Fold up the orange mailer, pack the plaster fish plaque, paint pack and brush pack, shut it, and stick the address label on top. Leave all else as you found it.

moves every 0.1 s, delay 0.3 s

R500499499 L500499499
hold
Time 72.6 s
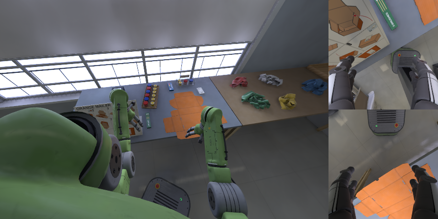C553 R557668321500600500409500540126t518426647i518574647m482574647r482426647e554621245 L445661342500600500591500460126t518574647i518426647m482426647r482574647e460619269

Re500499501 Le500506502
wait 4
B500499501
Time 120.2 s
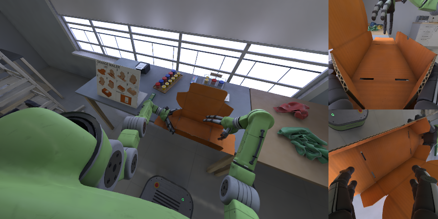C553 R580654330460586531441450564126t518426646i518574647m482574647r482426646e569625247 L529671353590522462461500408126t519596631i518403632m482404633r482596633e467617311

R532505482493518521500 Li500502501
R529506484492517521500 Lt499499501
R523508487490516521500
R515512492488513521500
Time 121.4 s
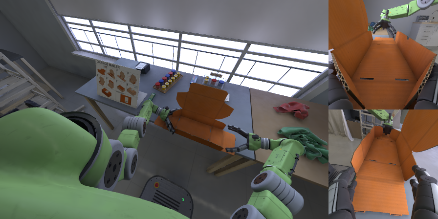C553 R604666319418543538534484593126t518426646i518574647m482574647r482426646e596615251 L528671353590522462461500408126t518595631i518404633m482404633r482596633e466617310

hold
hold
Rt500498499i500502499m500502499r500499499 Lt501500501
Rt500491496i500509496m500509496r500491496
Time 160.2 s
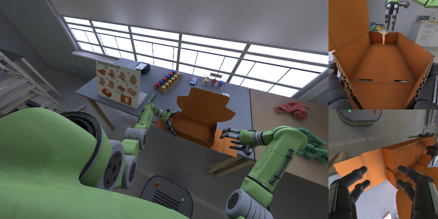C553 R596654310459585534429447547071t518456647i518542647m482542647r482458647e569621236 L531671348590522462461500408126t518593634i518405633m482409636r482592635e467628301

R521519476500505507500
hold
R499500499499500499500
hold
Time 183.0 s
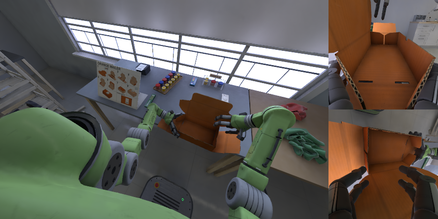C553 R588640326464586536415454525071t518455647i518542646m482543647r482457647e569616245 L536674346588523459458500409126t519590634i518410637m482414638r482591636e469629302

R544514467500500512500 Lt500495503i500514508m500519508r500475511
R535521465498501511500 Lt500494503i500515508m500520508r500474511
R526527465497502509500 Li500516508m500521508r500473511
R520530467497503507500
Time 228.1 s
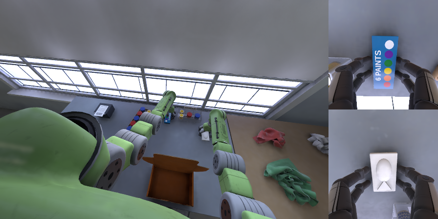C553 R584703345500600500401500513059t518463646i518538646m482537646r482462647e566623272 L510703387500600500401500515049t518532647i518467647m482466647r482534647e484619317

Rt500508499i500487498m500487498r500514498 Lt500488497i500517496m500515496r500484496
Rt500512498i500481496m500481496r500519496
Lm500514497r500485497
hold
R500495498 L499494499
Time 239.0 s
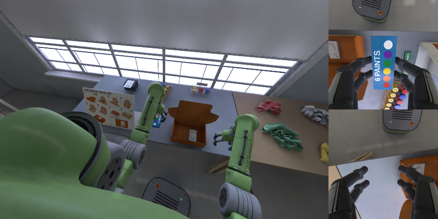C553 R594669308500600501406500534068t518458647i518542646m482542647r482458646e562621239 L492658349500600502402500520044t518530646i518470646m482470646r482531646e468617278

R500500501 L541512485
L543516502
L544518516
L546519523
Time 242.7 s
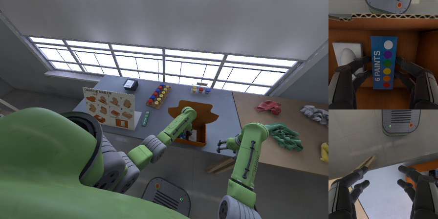C553 R595668299500600500409500541068t518458647i518542646m482542647r482458646e559620233 L539702347500600500402500520057t518537646i518464646m482464646r482537646e489628289

L500464500i500501500m500502500r500499500
L499454499i500503500m500503500r500497500
L496451500
L490452502
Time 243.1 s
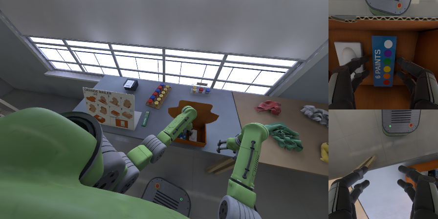C553 R595668299500600500409500541068t518458647i518542646m482542647r482458646e559620232 L539698347500600500402500520063t518538646i518459647m482459647r482541647e488628289

L477463506500499501500t500499500m500501500
L460479512500499502500t500495500i500506499m500507499r500493499
L447492516499498502500t500498500i500502500m500502500r500498500
L441499518500498502500t500497500i500505500m500505500r500495500
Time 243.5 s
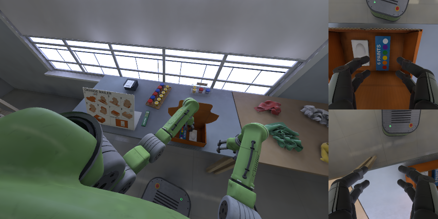C553 R595668299500600500409500541068t518458647i518542646m482542647r482458646e559620233 L538679348500600501402500520061t518538646i518461647m482461647r482539647e487622289

L438501518500498502500t500501500i500499500m500499500r500501500e479507499
L437502518500498503500i500499500m500499500e481508501
L440503520500498503500
L444505523501498503500
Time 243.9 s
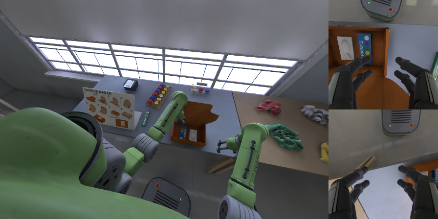C553 R595668299500600500409500541068t518458647i518542646m482542647r482458646e559620233 L518674353499600500402499518054t518535646i518465646m482465646r482535647e479621288

L451509530
L458514537
L464518542
L466519544
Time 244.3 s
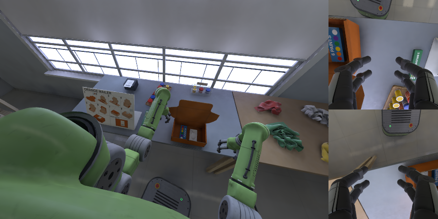C553 R595667299500600500409500541068t518458647i518542646m482542647r482458646e560620233 L493674362496600500401496515056t518536646i518464646m482465646r482536647e472623289

L468519540
L470518532
L471518521
L473518512
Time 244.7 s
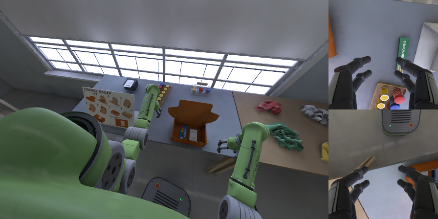C553 R595667299500600500409500541068t518458647i518542646m482542647r482458646e560620232 L477682378495600500401495515056t518536646i518464646m482465646r482536647e469623302

L480514505
L490507502
L498501500
hold
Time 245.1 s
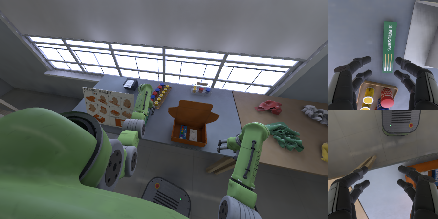C553 R595667299500600500409500541068t518458647i518542646m482542647r482458646e560620232 L465690388495600500401495515056t518536646i518464646m482465646r482536647e464622311

hold
hold
hold
L501499498
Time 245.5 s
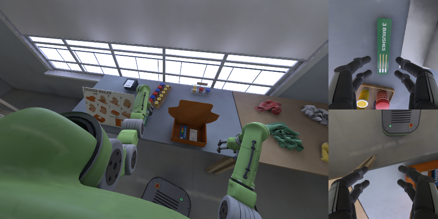C553 R595667299500600500409500541068t518458647i518542646m482542647r482458646e560620232 L462692389495600501401495515056t518536646i518464646m482465646r482536647e463622311

hold
L501499499
hold
hold
Re500495501 L499511499e500494503
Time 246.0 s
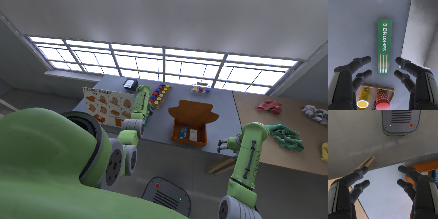C553 R595667299500600500409500541068t518458647i518542646m482542647r482458646e560620232 L462692388495600501401495515056t518536646i518464646m482465646r482536647e464622311

Re500494500 L499522499e500497505
L499525499
L500519499
L500509499
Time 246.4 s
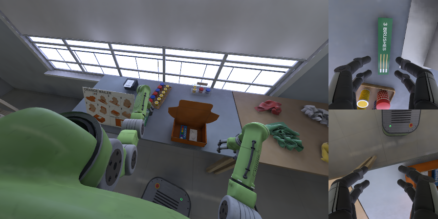C553 R595667299500600500409500541068t518458647i518542646m482542647r482458646e560620232 L462694389495600501401495515056t518536646i518464646m482465646r482536647e464622311

L500503499
hold
Lt500497500i500503500m500502500r500497500
Lt500492500i500508500m500508500r500492500
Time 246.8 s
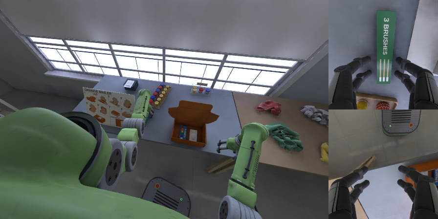C553 R595668299500600500409500541068t518458647i518542646m482542647r482458646e560620232 L462702389495600501401495515056t518536646i518464646m482465646r482536647e464623313

Lt500488500i500512500m500512500r500488500
Lt500488500i500512500m500512500r500488500
Lt500495500i500511500m500511500r500489500
Lt501500500i500504500m500499500r500495500
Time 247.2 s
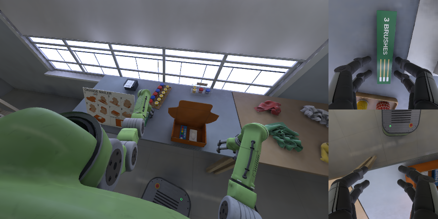C553 R595668299500600500409500541068t518458647i518542646m482542647r482458646e559620232 L462702389495600501401495515050t518532647i518466646m482466646r482533647e463623313

Lt500497499m500503499r500497499
Lt500491497i500508497m500509497r500490496
Lt500487496i500515495m500516495r500484494
Li500517495m500518495r500484494
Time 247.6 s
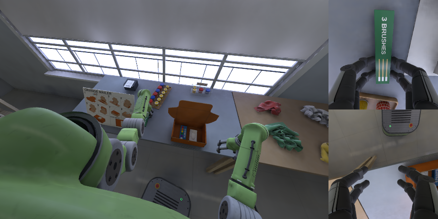C553 R595668299500600500409500541068t518458647i518542646m482542647r482458646e559620232 L462702389495600501401495515033t518524647i518475647m482475647r482523647e463623313

Lr500485495
hold
L499499498m500516495
L500491498
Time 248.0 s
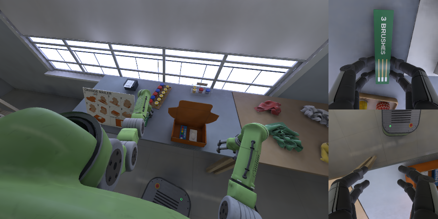C553 R595668299500600500409500541068t518458647i518542646m482542647r482458646e559620232 L462702389495600501401495515029t519521646i518476646m482476646r482521646e463623313

L503482498
L510473497
L516468495
L522464495
L525462494
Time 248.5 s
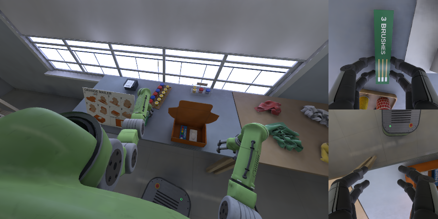C553 R595668299500600500409500541068t518458647i518542646m482542647r482458646e560620232 L463698389495600501401495515029t519521646i518476646m482476646r482522646e464623312

L527461493
L526461490
L521466481
L514472470
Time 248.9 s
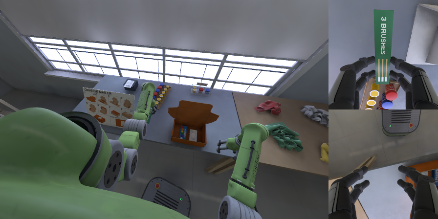C553 R595668299500600500409500541068t518458647i518542646m482542647r482458646e559620232 L472683387495600502401494515029t519521646i518476646m482476646r482522646e467620309

L506480458e499505467
L501486453e496508462
Re501501502 L499493466
hold
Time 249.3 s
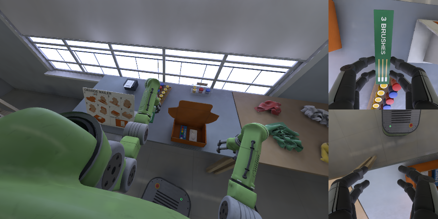C553 R595668299500600500409500541068t518458647i518542646m482542647r482458646e559620232 L480670378494600502401494515029t519521646i518476646m482476646r482521646e470617303

hold
L500501501
B500499501
B498492511
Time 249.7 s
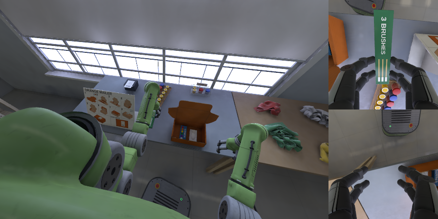C553 R595669300500600500409500541068t518458647i518542646m482542647r482458646e560620233 L480668368495600502401494515029t519521646i518476646m482476646r482521646e469620293

B495481528
B493468546
B492460557
B492457559
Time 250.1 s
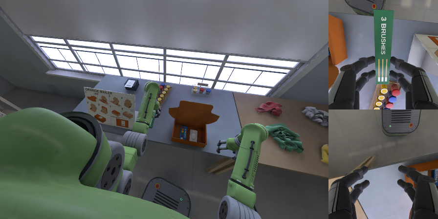C553 R596669299500600500409500541068t518458647i518542646m482542647r482458646e560620231 L480669367495600501401495515029t519521646i518476646m482476646r482521646e470620292

B492462552
B494474538
B498488519
hold
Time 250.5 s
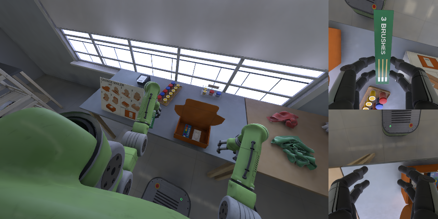C553 R596669300500600500409500541068t518458647i518542646m482542647r482458646e558621233 L480668368495600501401494515029t519521646i518476646m482476646r482521646e468620295

hold
hold
hold
hold
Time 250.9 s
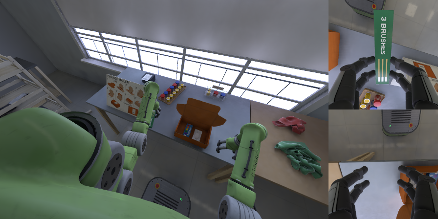C553 R594669300500600500409500541068t518458647i518542646m482542647r482458646e559620233 L479669368495600501401495515029t519521646i518476646m482476646r482521646e468620293

hold
hold
hold
hold
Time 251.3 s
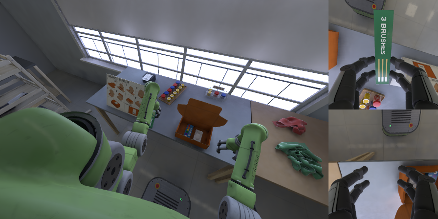C553 R595669299500600500409500541068t518458647i518542646m482542647r482458646e559620232 L480668367495600501401495515029t519521646i518476646m482476646r482521646e469620292

hold
R506495511508487503500t500505500i500495500m500495500r500505500 L522499492500514500500
R514491524516474506500t500510500i500489500m500489500r500511500 L546499484499529500500
R519489530520468507500t500512500i500488500m500488500r500512500 L558499481499536500500
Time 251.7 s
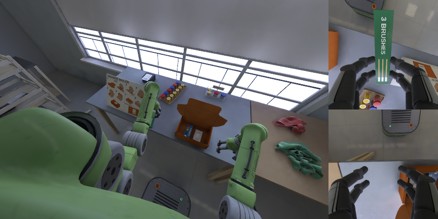C553 R595669299500600500409500541068t518458647i518542646m482542647r482458646e560620232 L480669367495600501401495515029t519521646i518476646m482476646r482521646e469620292

R519489531521467507500t500512500i500488500m500488500r500512500 L558500482499536499500i501516495m501517495r501486496
R518489532521467507500t500502500i500498500m500498500r500502500 L557500483499536499500
R517489532520467507500t500506498i500492498m500492498r500508498 L556500483498536499500
R517489532520467507500t500504500i500496500m500496500r500504500 L555500483498536499500i501516495m501516495r501485495
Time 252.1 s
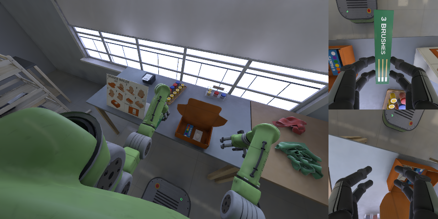C553 R600665310488597519401487505047t518469647i518532647m482532647r482468647e564622236 L498669362495600502415495552029t519521646i518476646m482476646r482522646e473621291

R517489532521467508500t500504500i500496500m500496500r500504500 L555500483498536498500
R517489533521468508500t500502500i500497500m500497500r500503500 L555500482499536498500
R517490533520468507500t500507498i500490498m500490498r500510498 L555500482499535499500
R515491530518471506500t500501500i500499500m500499500r500501500 L551500483499533499500
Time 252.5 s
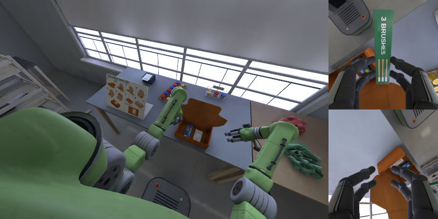C553 R607661324464587534413482454033t518475646i518525646m482525646r482475646e576621245 L522669355497600502452497588029t519521646i518476646m482477646r482522646e481621290

R512492527516475505500t500498501i500502501m500502501r500498501 L546500485499530499500i501516495m501516495r501485495
R504497523513480504500 L544501486499529498500i501516495m501516495r501485495
R493505519510486503500 L544503486499530498500i501516495m501516495r501485495
R488509513505492501500 L537512488499525499500i501516495m501516495r501485495
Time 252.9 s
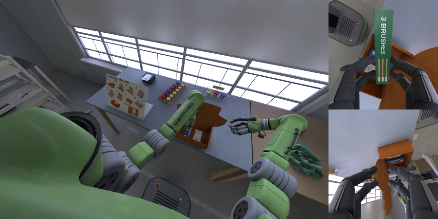C553 R612657337440572534443491418025t518479646i518520645m482520646r482480646e593612260 L544669349498600501500499600029t519521646i518476646m482477646r482522646e491620292

R492505505502497500500m500501500 L523525491499515499500t499489497i501516495m501516495r501485495
L509535495500507499500i501516495m501516495r501485495
L501540498i501516495m501516495r501485495
L498538500i501516494m501516494r501485495
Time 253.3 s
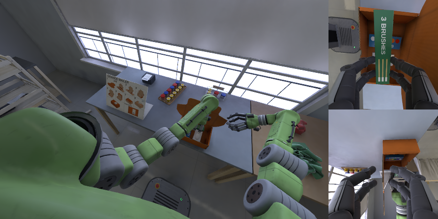C553 R611659345431566530460499409031t518476647i518523646m482523647r482477646e601605270 L561673344499600500537501593029t519521646i518476646m482477646r482522646e502618293

L498534500i501516495m501516495r501485495
L497528500i501516495m501516495r501485495
L498522500i501516495m501516495r501485495
L498514500t500489496i501516495m501516495r501485495
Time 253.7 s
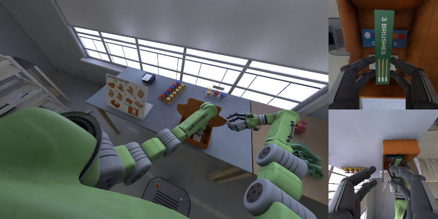C553 R611659345431566530459500409031t518476647i518523646m482524647r482477646e601605270 L563689343499600499541501591029t518522647i518477646m482477646r482522646e504622294

Li501515495m501516495r501485495
L498500499t500494498i501508498m501508498r501492498
Lt500500501i500501500m500501500r500499500
Lt500501500i500499500m500499500r500501500
